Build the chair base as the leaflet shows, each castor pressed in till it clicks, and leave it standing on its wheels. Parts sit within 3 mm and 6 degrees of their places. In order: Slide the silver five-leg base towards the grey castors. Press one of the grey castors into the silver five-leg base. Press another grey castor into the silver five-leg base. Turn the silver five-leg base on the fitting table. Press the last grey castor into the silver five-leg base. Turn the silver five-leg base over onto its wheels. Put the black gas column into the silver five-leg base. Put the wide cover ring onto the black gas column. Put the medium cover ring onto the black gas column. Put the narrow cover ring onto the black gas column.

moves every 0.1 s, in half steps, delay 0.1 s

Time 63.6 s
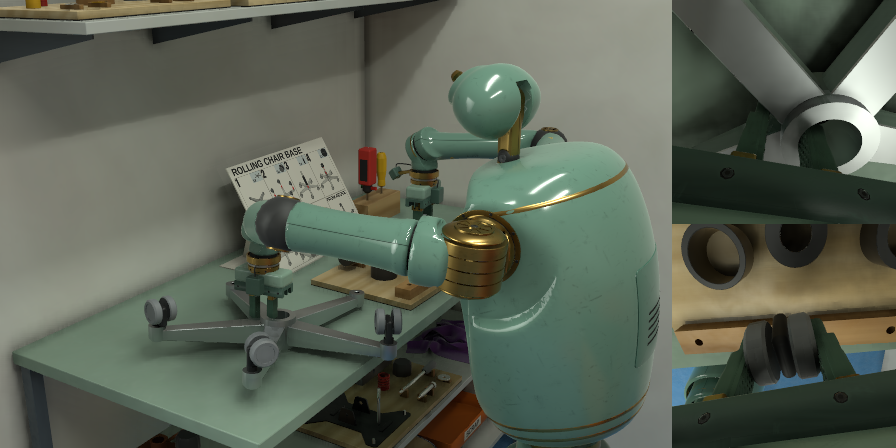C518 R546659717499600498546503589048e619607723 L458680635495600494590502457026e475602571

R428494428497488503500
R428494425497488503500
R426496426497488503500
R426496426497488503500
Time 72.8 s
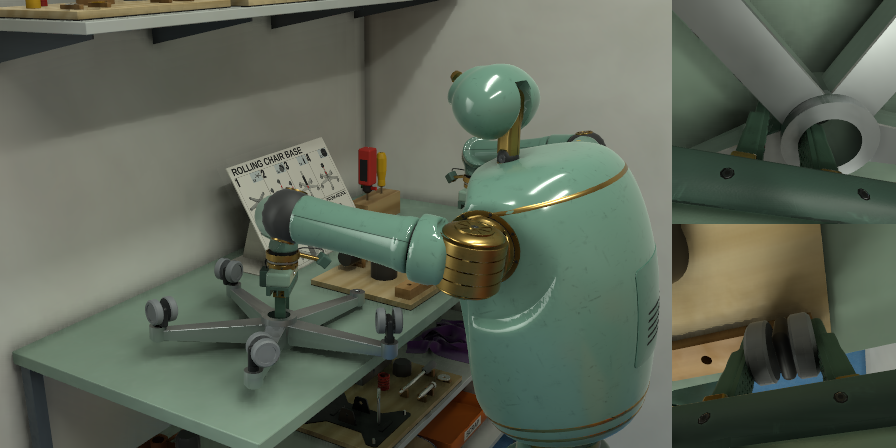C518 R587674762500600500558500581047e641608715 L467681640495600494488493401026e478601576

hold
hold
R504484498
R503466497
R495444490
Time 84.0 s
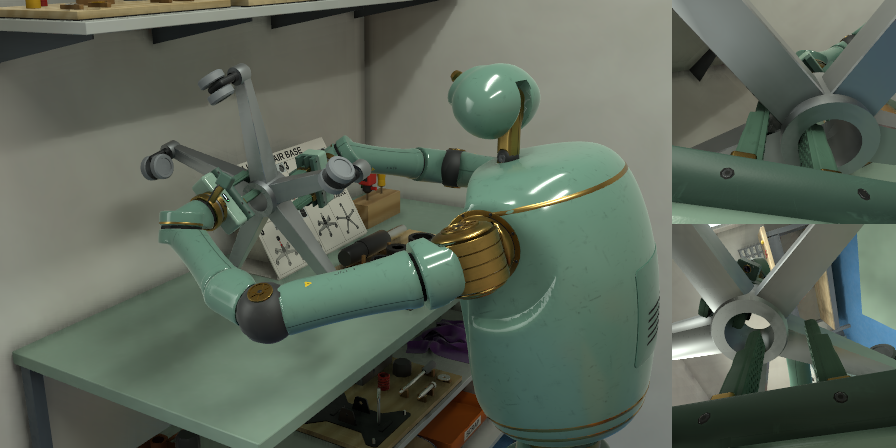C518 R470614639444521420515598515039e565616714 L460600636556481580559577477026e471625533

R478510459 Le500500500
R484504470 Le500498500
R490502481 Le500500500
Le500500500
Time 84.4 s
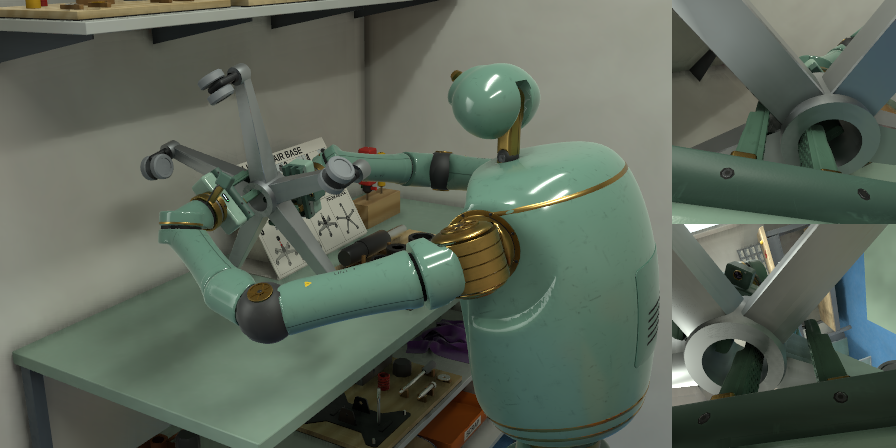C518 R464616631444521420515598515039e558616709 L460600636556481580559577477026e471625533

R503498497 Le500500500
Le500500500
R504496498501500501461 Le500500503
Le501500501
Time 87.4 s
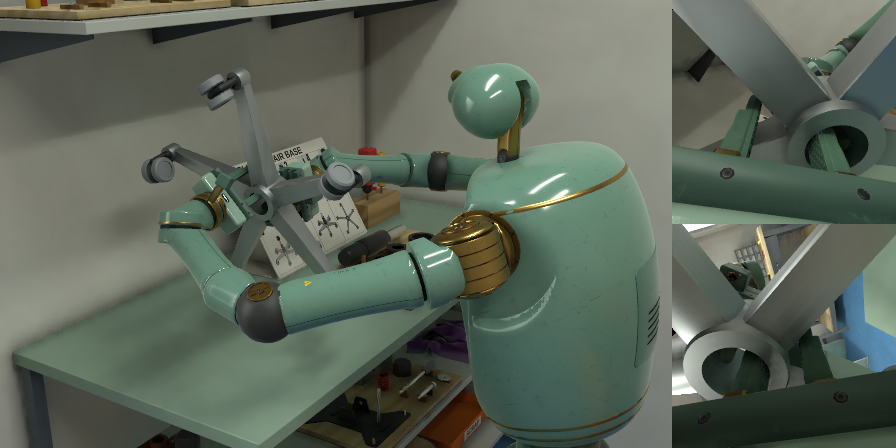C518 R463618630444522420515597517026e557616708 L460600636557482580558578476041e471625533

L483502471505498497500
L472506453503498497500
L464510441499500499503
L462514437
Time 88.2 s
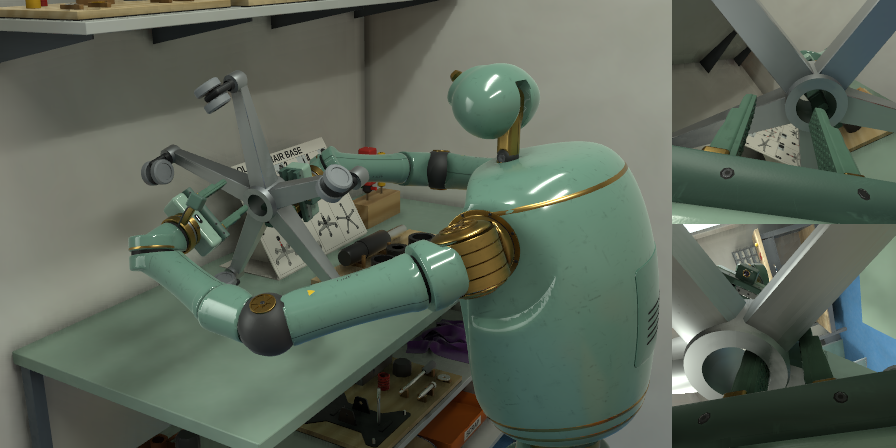C518 R463618630444525421517597518026e557614709 L449605618554481582564573476051e473626523

R506492505515502492500 L491524435469490483511
R505498510518504489500 L492524437469488483500
R503502511522502487500 L492524437469488486511
R502504513522502487500 L492522437469490486500
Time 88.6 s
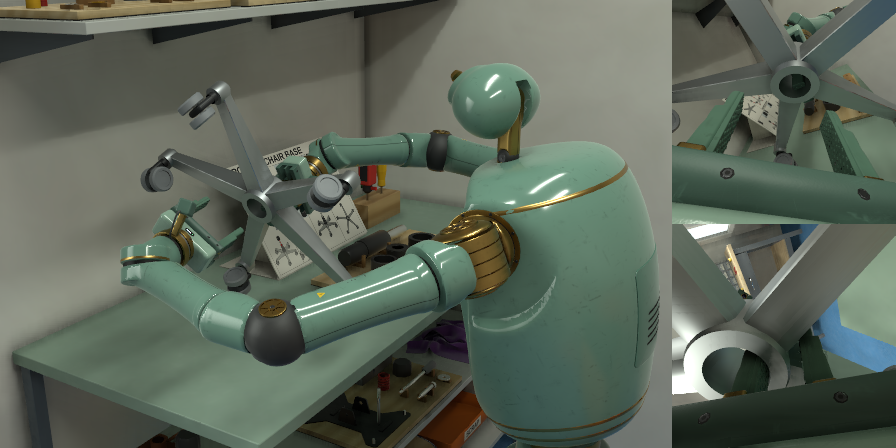C518 R463619631445539426527592529026e556603708 L446610605546492588573561468073e477621507

R499506513521504489500 L493522435471490485511
R499512516519504488500 L493524435471488485500
R499514513520502486500 L494520444474490487505
R498520514520504486500 L498514458480494490500
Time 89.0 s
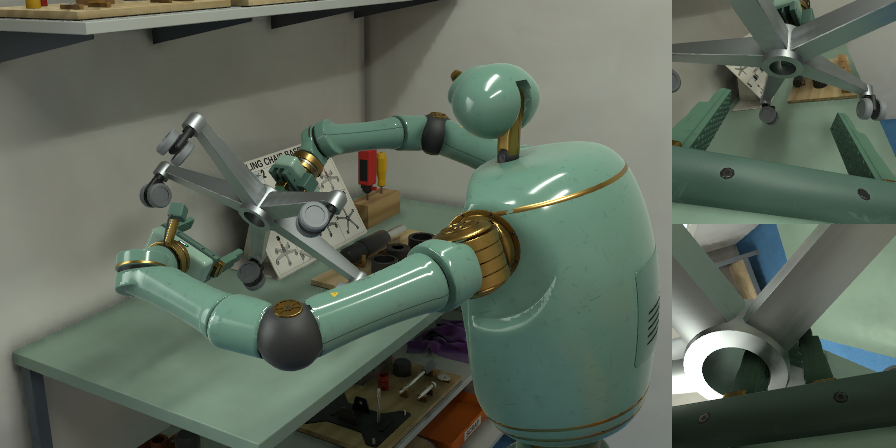C518 R463624635452563439543577547026e552593704 L443616590537509593583542463095e482617496

R497522516520506486500 L499508475487496494500
R498526517520504486500 L502502489
R498528514520502486500
R499532513519504485500
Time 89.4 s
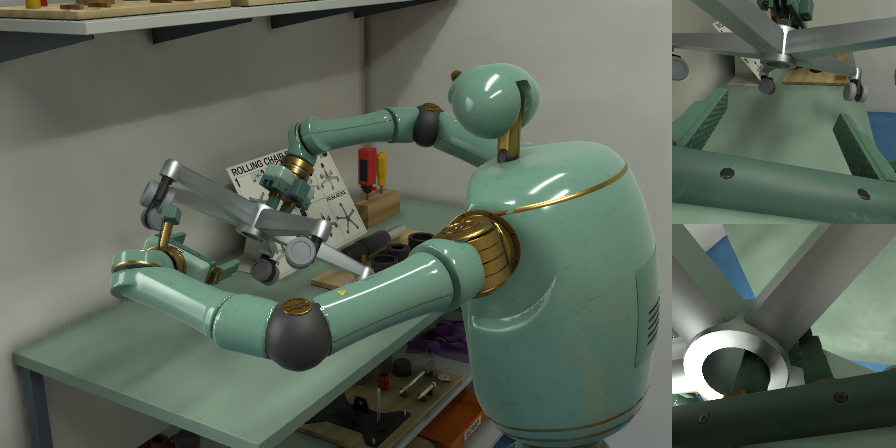C518 R462631638462581455555559559026e547587696 L442619584534517593586533462100e484615493

R499532513519504485500e481486467
R502536513520504486500
R505538512520502486500 L504496498
R505540512519504485500
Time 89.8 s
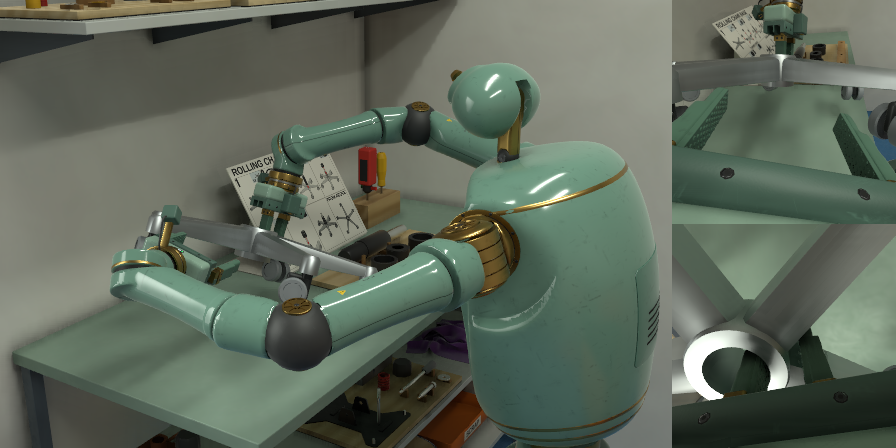C518 R461642641475593472565538566026e541585687 L442619584534517592586533462100e484615493

R508542512519504485500
R510544509519504485500
R512546508519502485500
R510546506517502483500
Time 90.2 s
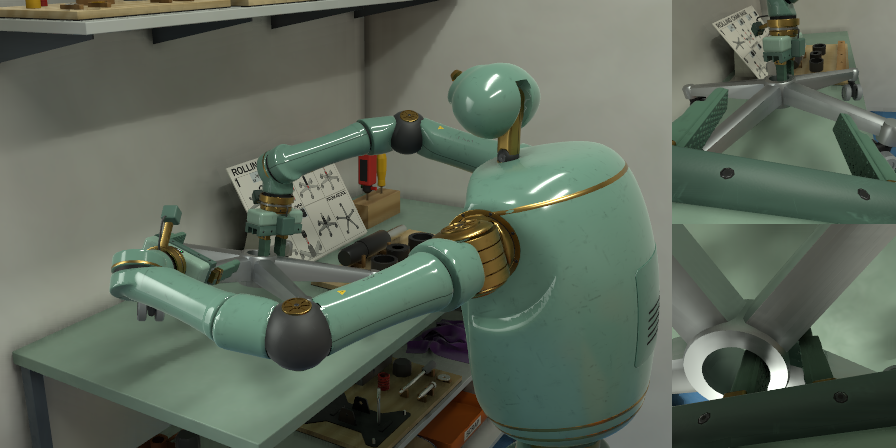C518 R462654644490599490572514568026e534588677 L442619584534517592586533462100e484615493

R509542505513502488500e484534475
R504530501e493530499
R501518501499500504500
R503510500
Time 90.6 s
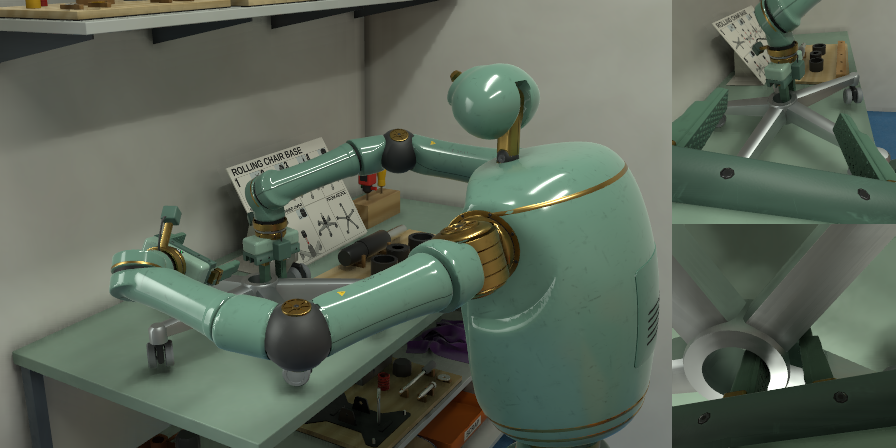C518 R464666645501600502574498567026e530596670 L442619584534517592586533462100e484615493

R503504497
R501498496
hold
R503488500
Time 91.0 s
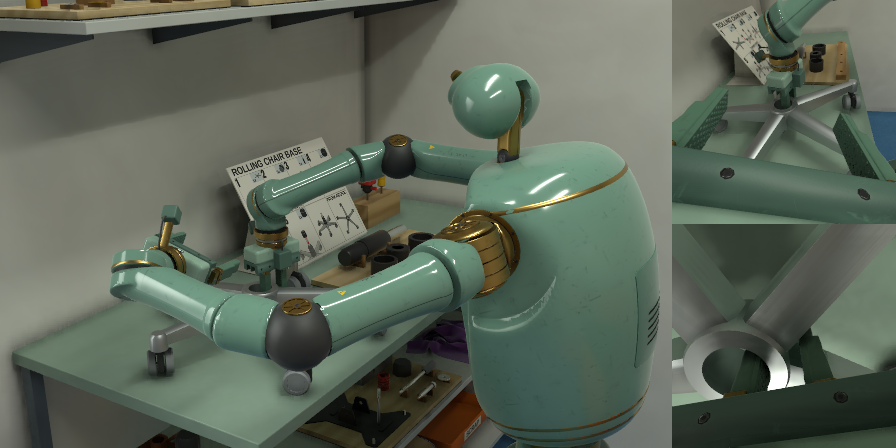C518 R464670645500600501574499567026e530598670 L442619584534517592586533462100e484615493

hold
hold
hold
hold
L504496498
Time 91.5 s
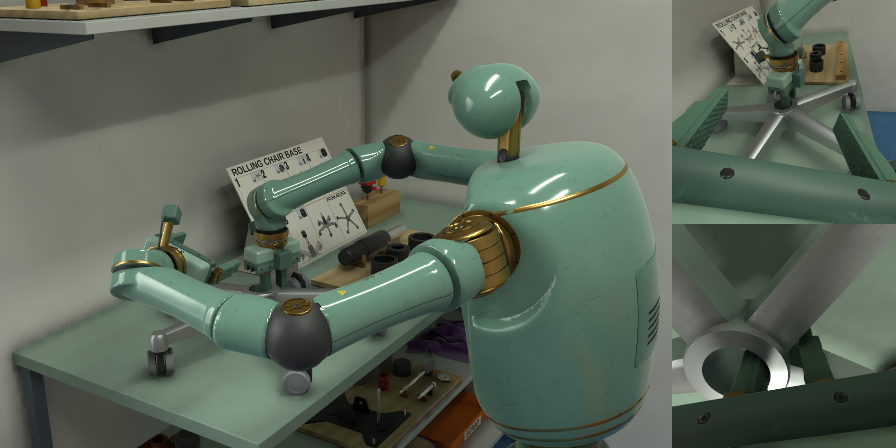C518 R464670645500600500574500567026e530599670 L442619584534517592586533462100e484615493

L507494498
hold
hold
hold
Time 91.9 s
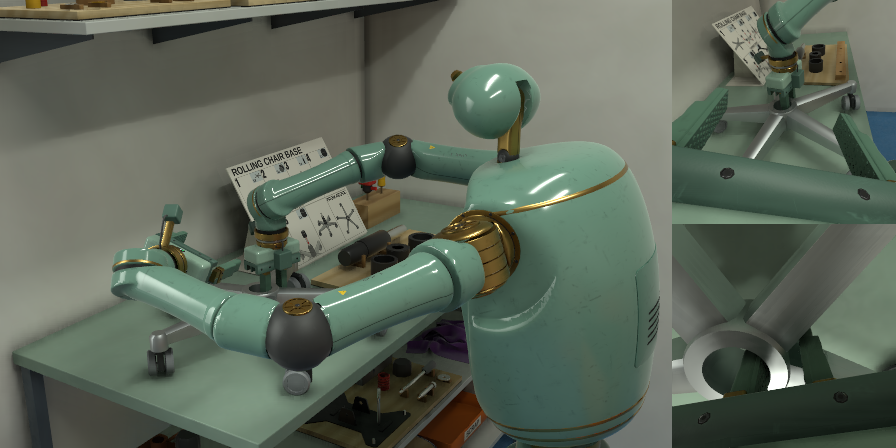C518 R464670645500600500574499567026e530599670 L442619584534517592586533462100e485615493

R501490499
R503494500
hold
R503494500499500501516
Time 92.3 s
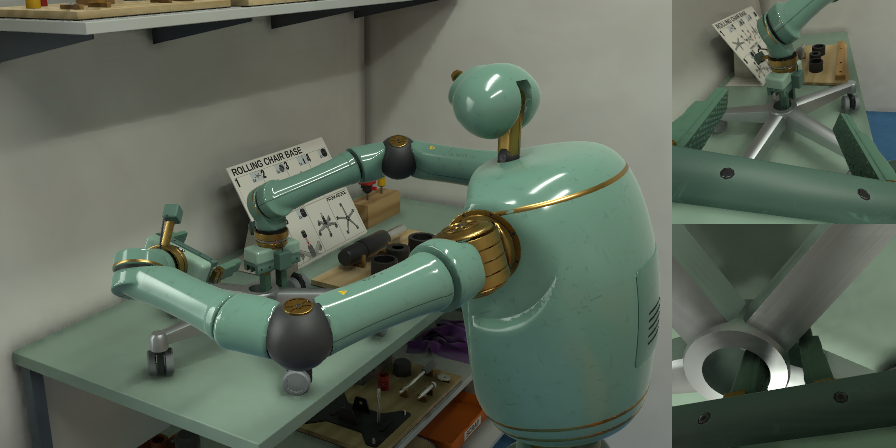C518 R464670645500600500574500568026e530599670 L442618584534517592586533462100e485615493

hold
hold
hold
R501498499
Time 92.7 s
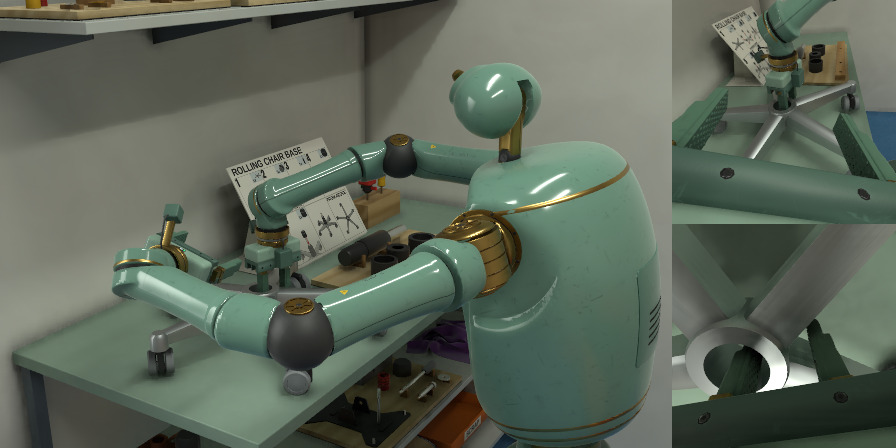C518 R464669645500600500574500568042e530598671 L443618584534517592586534462100e485615493

R501484499
R503464500
R503438500
R503420503
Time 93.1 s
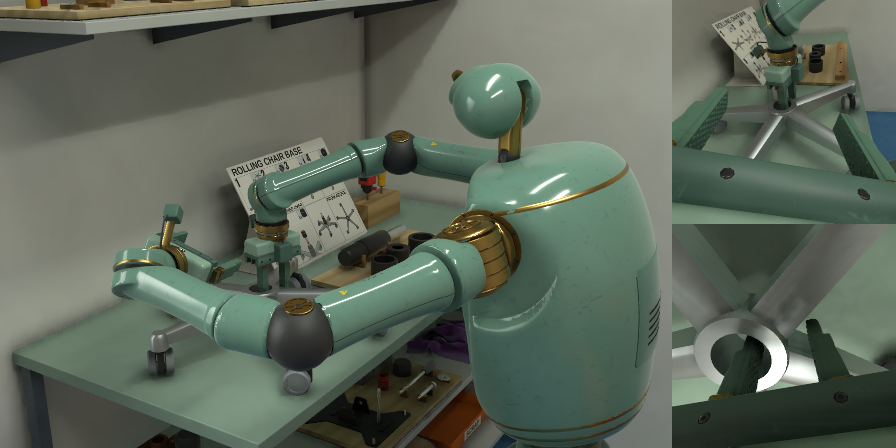C518 R464664645500600500574500568042e530596671 L443618584534517592586533462100e485615493

R511414515501492501500
R520426534503484503503
R532456558503474505500e538462560
R541488574503466508503
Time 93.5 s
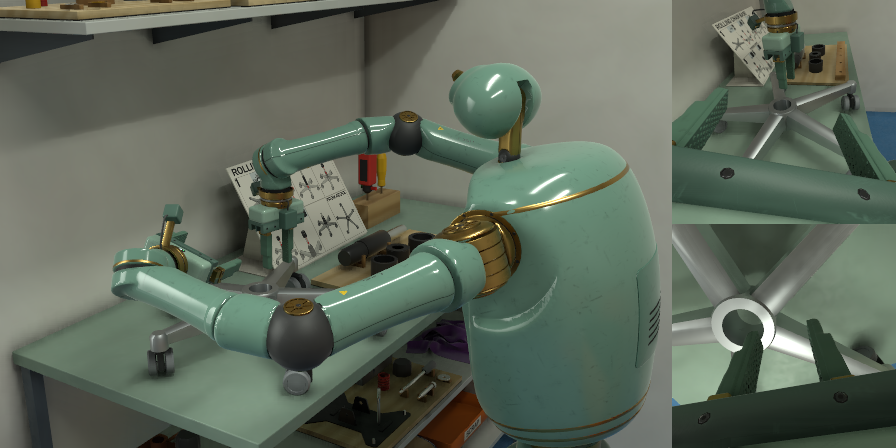C518 R467648650498600501568501573045e534587675 L443618584534517592586534462100e485615493

R546504581505462510500
R546506581505462510500
R546506581503462508500
R546508581503462508504
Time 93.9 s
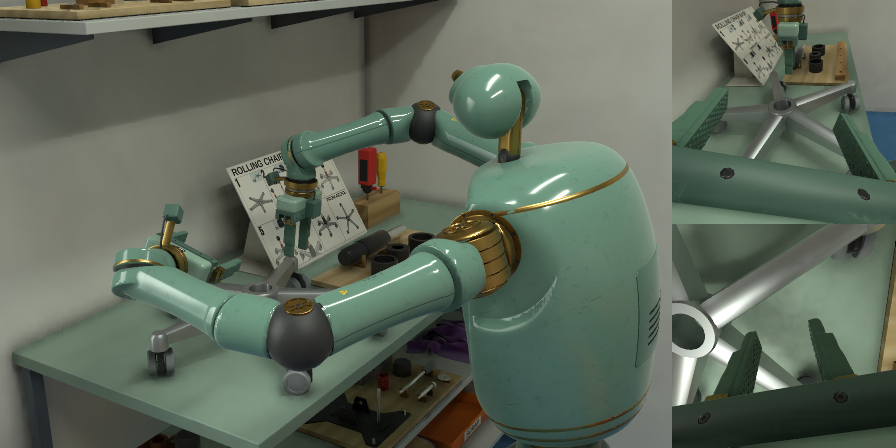C518 R476649667490599502545503589046e545585693 L443618584534517592586534462100e485615493

R546508581505464507500
R544506580505464507500
R544506580505462510500 L501498499
R546506578505462510503
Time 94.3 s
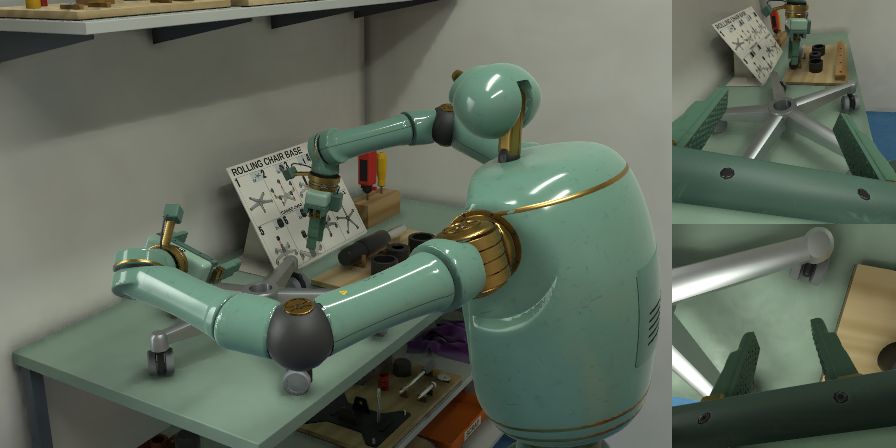C518 R485651684483598501519502598050e560590709 L443618584534517592586534462100e485615493

R546508578505464510500
R544506580503464508500
R544506580503462508500e573520530
R546506578506462508504e569520524
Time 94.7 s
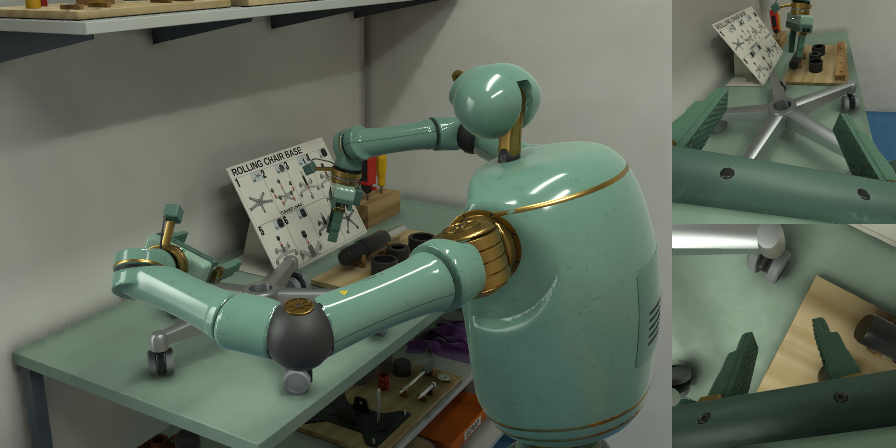C518 R495652701476597498491500600053e576597719 L443618584534517592586534462100e485615493

R546506578506464508500
R544508580505464510500
R544506580505462510500
R547506579505462510503
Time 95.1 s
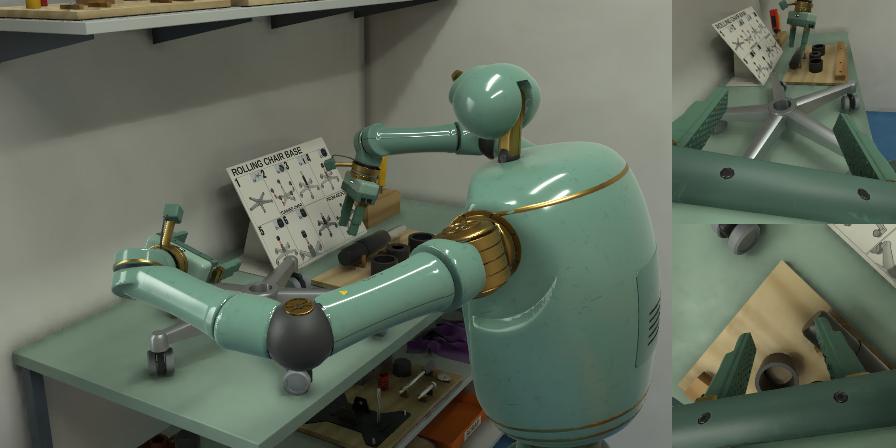C518 R504654718470595494464495593057e591602723 L443618584534517592586534462100e485615493

R546506578505462510500
R546506578505462510500
R546506578505462510500
R547506577505462510503
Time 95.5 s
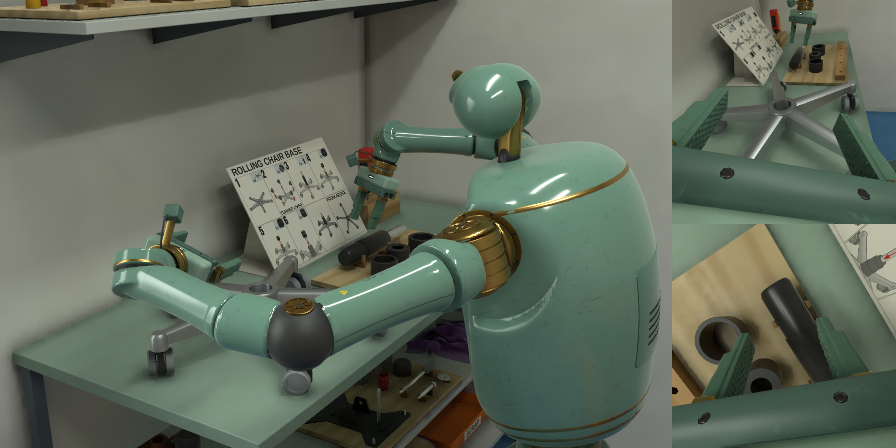C518 R514656735467593487440489579060e601606725 L443618584534517592586534462100e485615493

R547508577505464510500
R544506574505466510500e504502501
R535504557505472507500
R524502540504480504500
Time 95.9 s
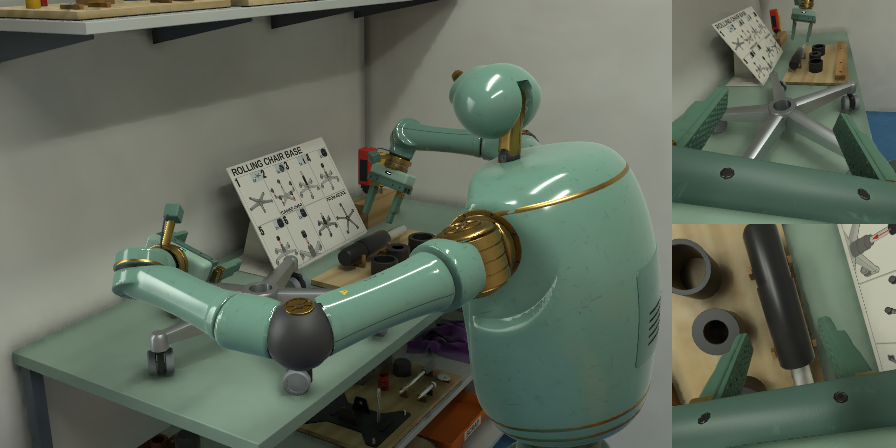C518 R523657751464591480423483561063e605608725 L443618584534517592586534462100e485615493

R512502519503490503500
hold
hold
hold
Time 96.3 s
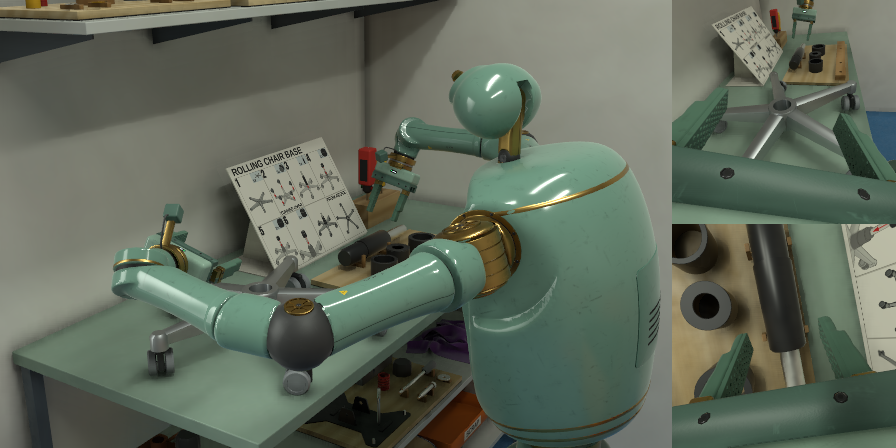C518 R525658754464591479419481555063e605608725 L443618584534517592586534462100e485615493

R500498500
R500500500
R498512496
R495528493500502500500
R490542491
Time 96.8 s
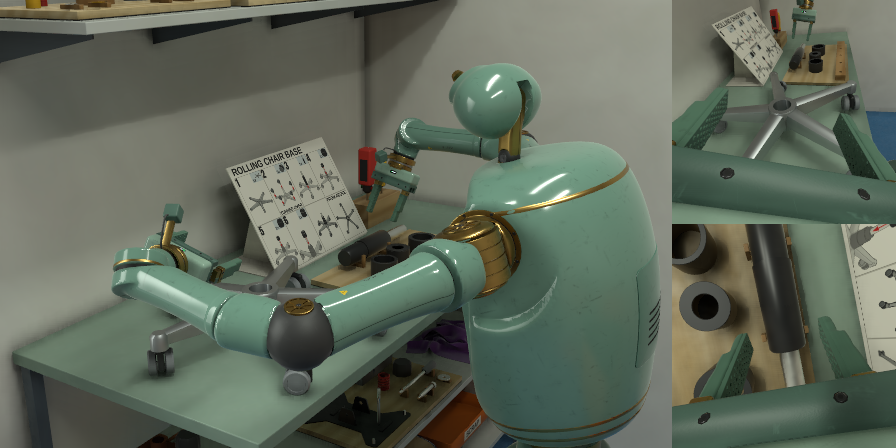C518 R525659754464591479419481556063e604609725 L443618584534517592586534462100e485615493

R485550490500502500500
R484552488
R484550488
R482544490
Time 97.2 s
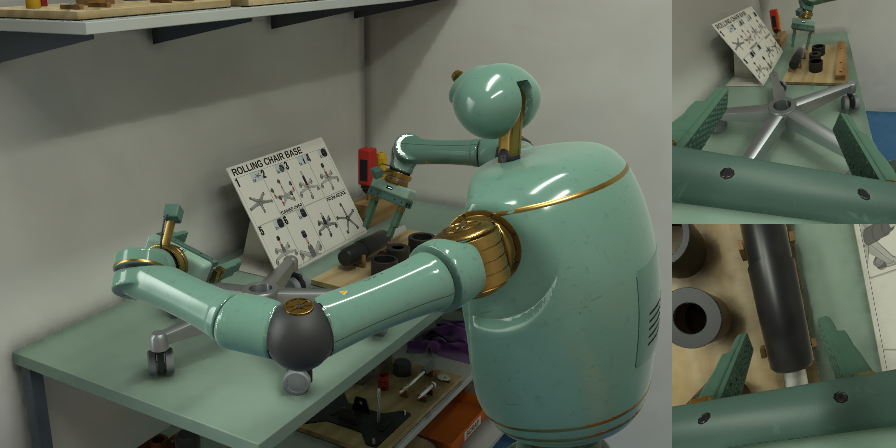C518 R522669752464591480420481557063e603612724 L443618584534517592586534462100e485615493

R485538492
R488528492
R494518495
hold
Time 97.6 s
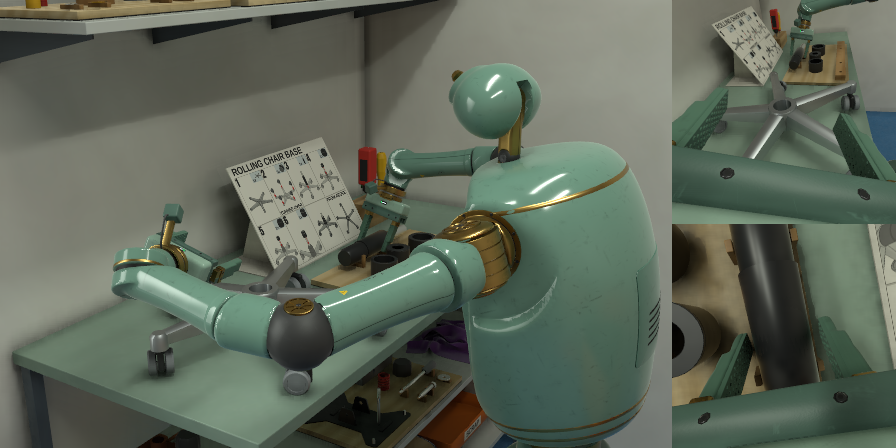C518 R519678750464591480420481557063e599616724 L443618584534517592586534462100e485615493

hold
hold
R500498500500500500460
R500498500500500500460
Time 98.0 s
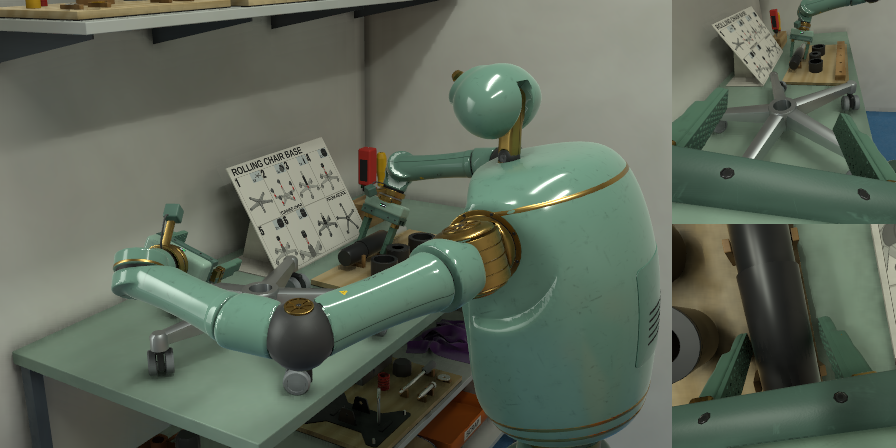C518 R518678750464591480420481557063e599616724 L443618584534517592586534462100e485615493

R500500500500500500460
R501498499500502500490
R501498499500502500490
R500498500500500500490
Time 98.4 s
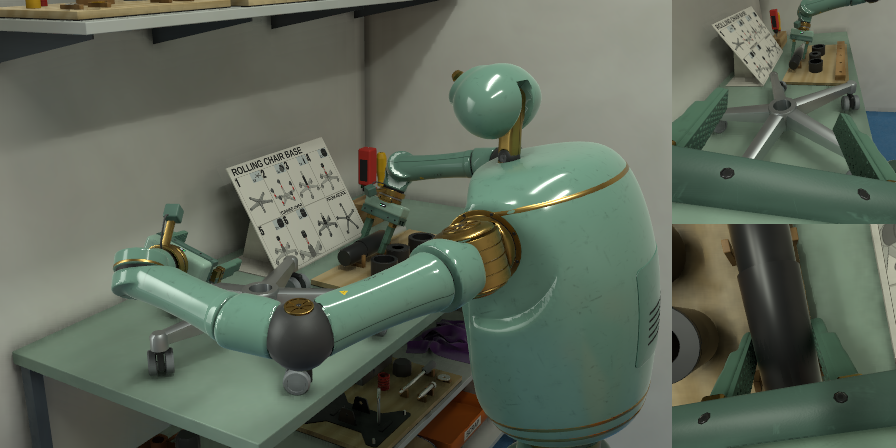C518 R518679750464591480420481557050e599616724 L443618584534517592586534462100e485615493

hold
hold
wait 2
R501486499
R501472499
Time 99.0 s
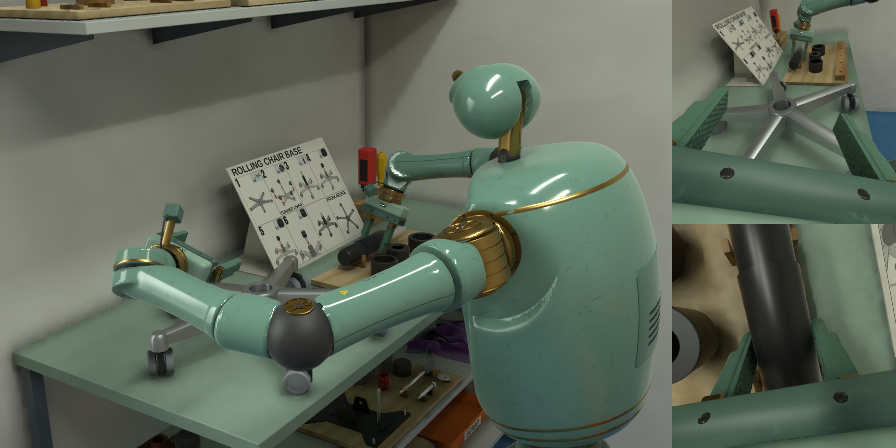C518 R518678750464591480420481557050e599616724 L443618584534517592586534462100e485615493

R499444499
R498426493502498504500e507470504
R492414482506492508500
R484418467512484511500
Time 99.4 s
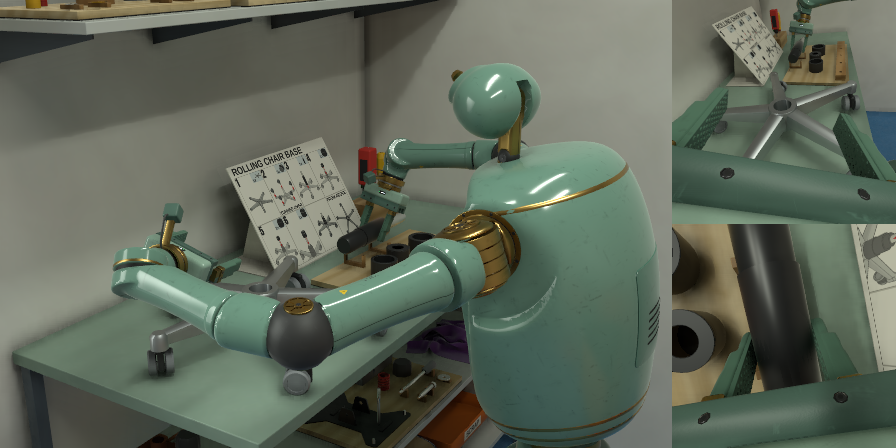C518 R518668749464591481419480556050e600613724 L443618584534517592586534462100e485615493

R475436456516478515500
R470456449519474517500
R470466447519474517500
R470468447518474519500
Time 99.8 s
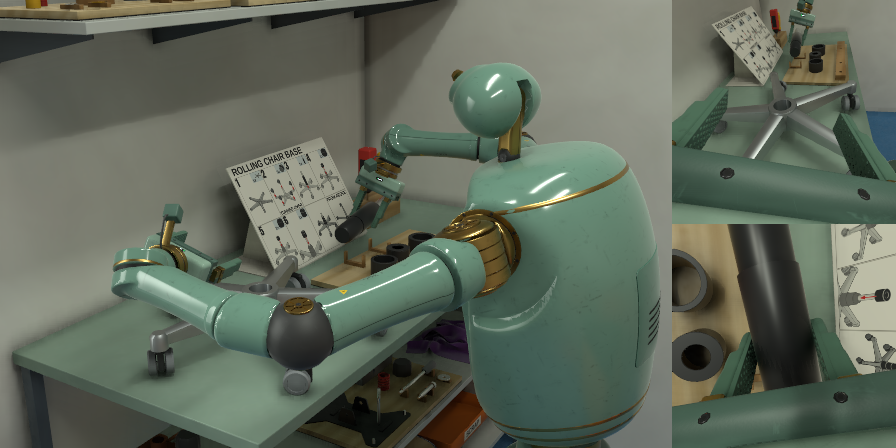C518 R512657740458590487414465538050e604609725 L443618584534517592586533462100e485615493

R470470447520472520500
R470472447521474519500
R470470447519474517500
R470468444519474517500e497494500
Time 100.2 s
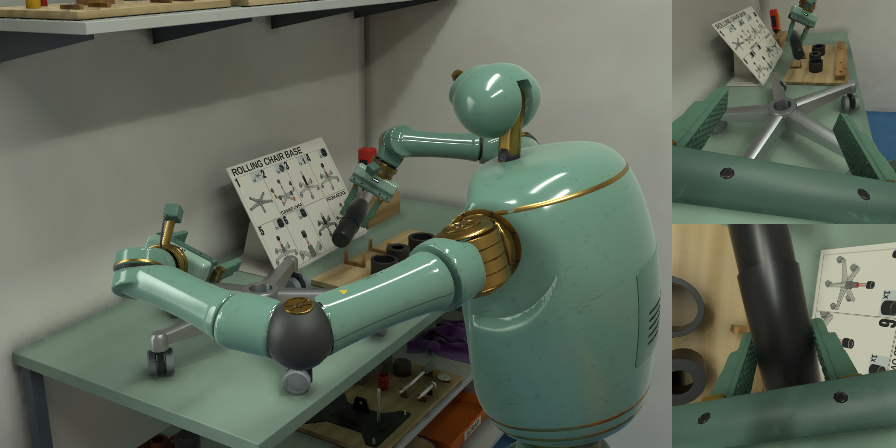C518 R505652729448585492415450514050e605609725 L443618584534517592586533462100e485615493

R471470445519474517500e494494500
R471470445519474517500e492498500
R471470445519474517500e492500500
R471470445521474519500e487500499
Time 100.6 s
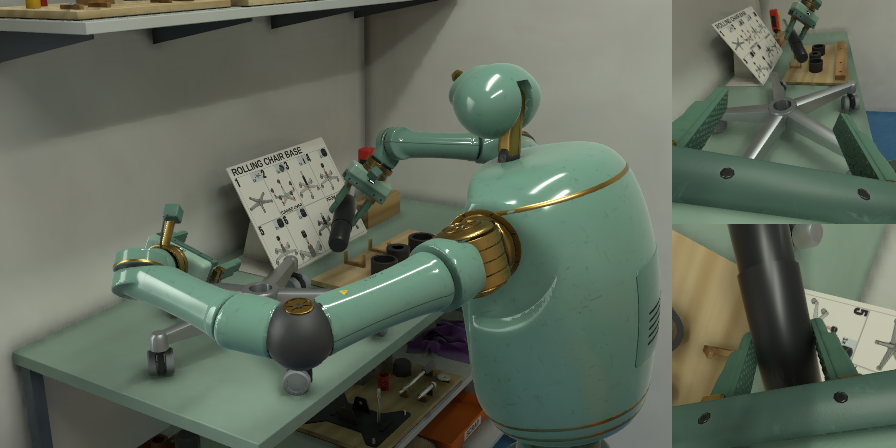C518 R498647718440580494421440489050e604609725 L443618584534517592586533462100e485615493

R471468445521472519500e484500499
R471470445519472517500e482500500
R471472445519474517500e482502500
R470470444519474517500e477502499
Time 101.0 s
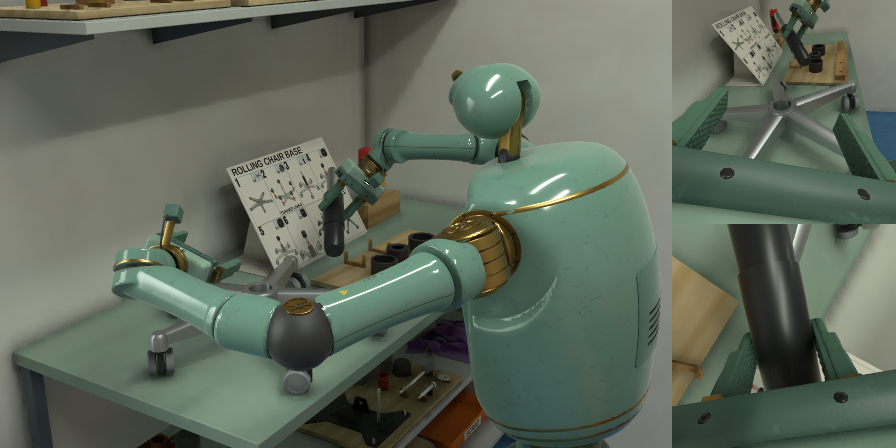C518 R491642707432573493434434464050e600609725 L443618584534517592586533462100e485615493

R473470444519474517500e477502499
R473470444519474517500e477502499
R473470444519474517500e471502496
R473470444519474517500e471502496
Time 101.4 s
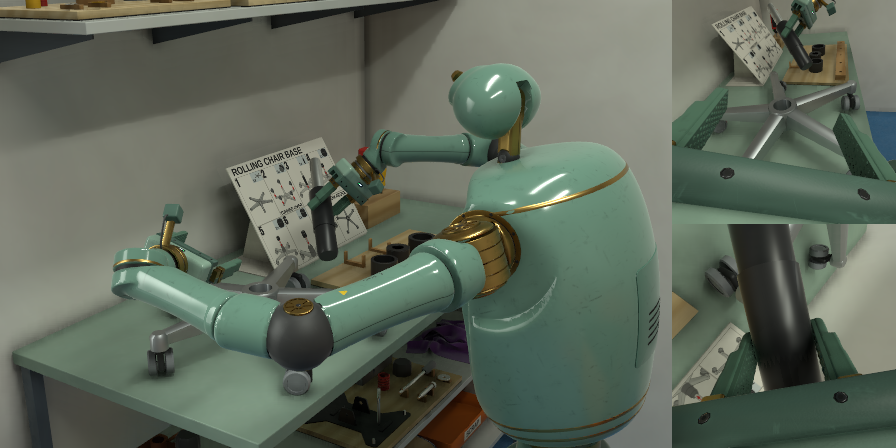C518 R485637695425565490451434443050e595609724 L443618584534517592586533462100e485615493

R473470444521474519500e470502495
R473470444521474519500e470500495
R473470444519474517500e468500493
R473470444519474517500e463500491
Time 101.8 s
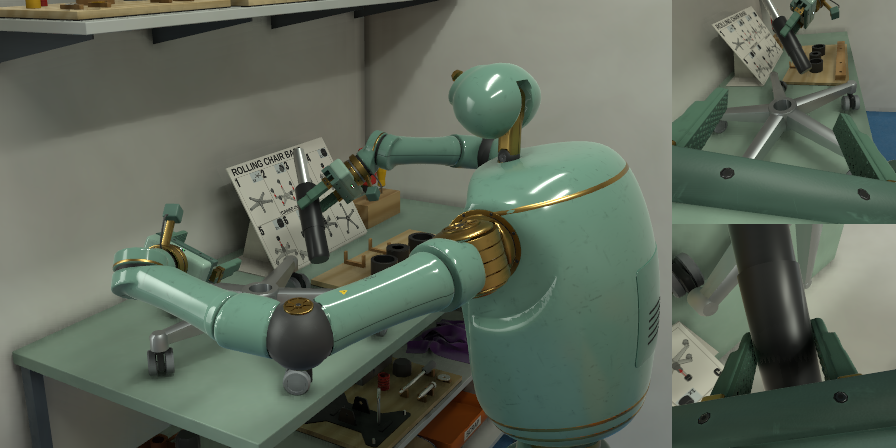C518 R478632683419557485472440425050e588610723 L443618584534517592586533462100e485615493

R473470444519474517500e465500491
R473470444519474517500e464500489
R475470443519474517500e462500488
R475472443521474519500e465498488
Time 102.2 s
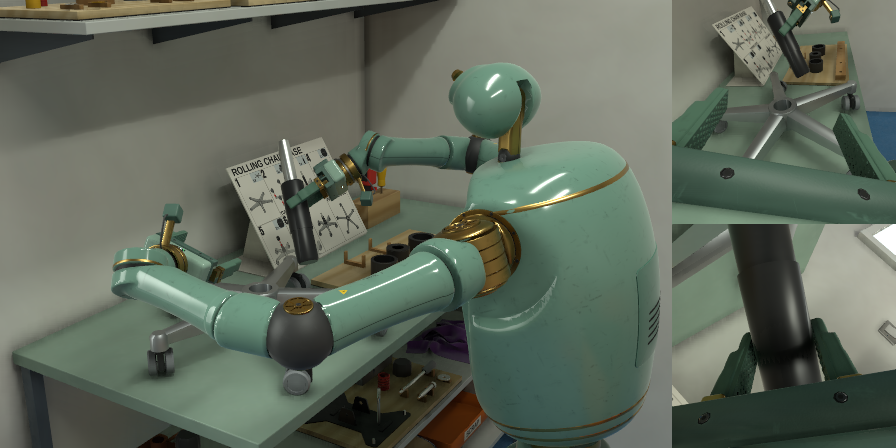C518 R471626671417550477494451413050e580610721 L443618584534517592586534462100e485615493

R474470442521474519500
R474470442519474517500
R475470443519474517500
R474472445521474519500
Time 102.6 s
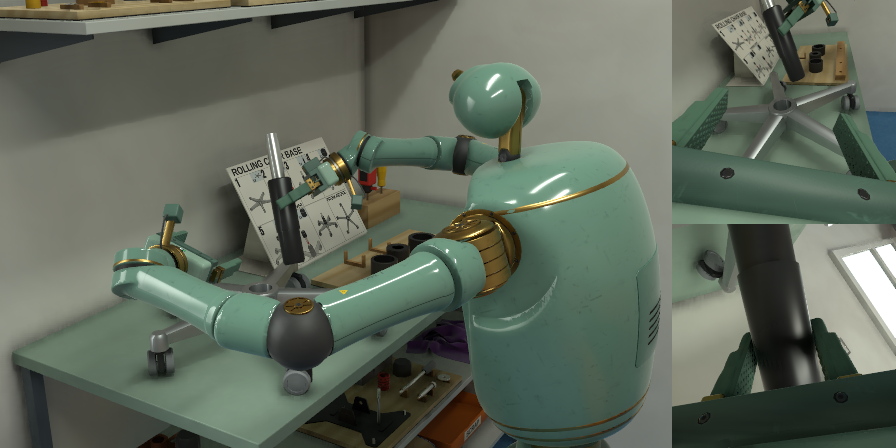C518 R465622659416544468517466408050e571609717 L443618584534517592586534462100e485615493

R475470443521474519500
R475472443519474517500
R475472443519474517500
R477476445519474517500
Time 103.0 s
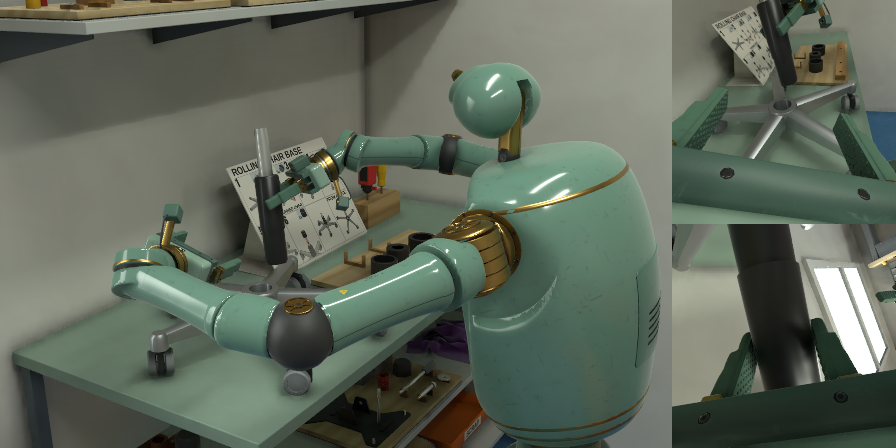C518 R459617647418539458539484409050e562608713 L443618584534517592586533462100e485615493

R480492450518478516500
R485512463513482512500
R493522481507490507500
R500520494
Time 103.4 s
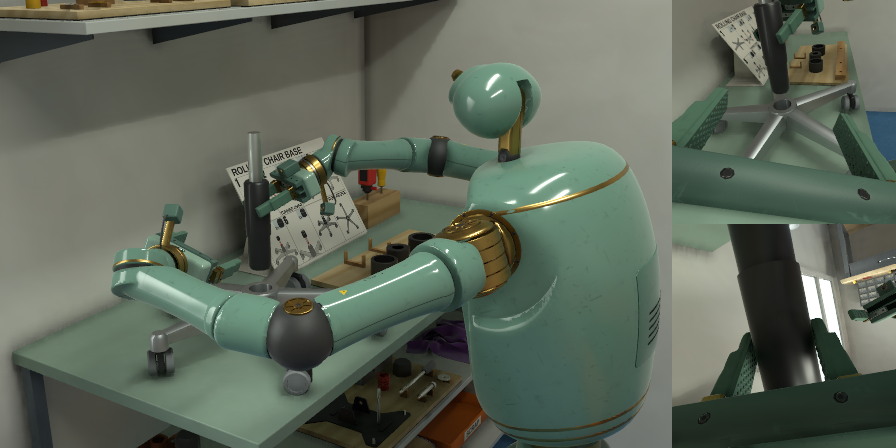C518 R454617637421537451553500415050e555607708 L442618584534517592586533462100e485615493

R503510500500500500500
hold
R503496500
hold
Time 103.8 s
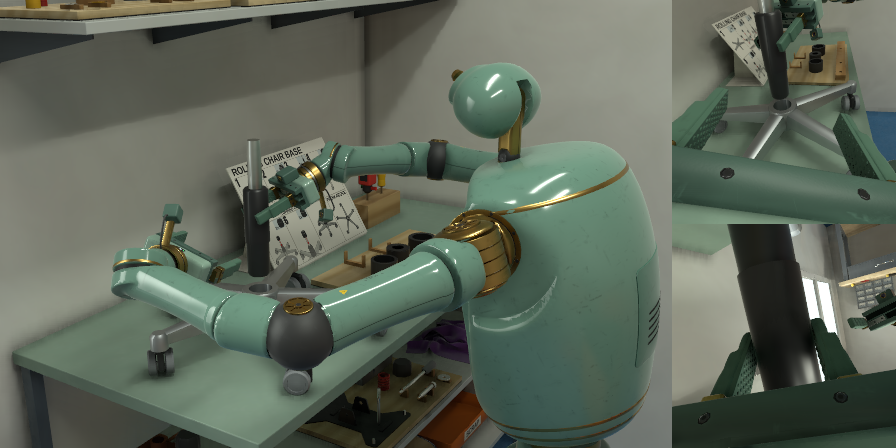C518 R454620637421537451553500415050e555609707 L443618584534517592586533462100e485615493

hold
R504502501
R504510501
R506522502
